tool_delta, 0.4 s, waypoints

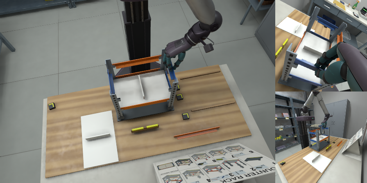R 111 722 501, -6 98 -18, -99 -7 -8, 0, tips 15 39 125, 24 52 125, 6 54 125, -10 42 58, -21 41 52. Base. Camera 992, -5 88 47, 100 5 0

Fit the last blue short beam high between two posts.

R499502506501500496500t501507498i499496498m500497498r500500500l500500500
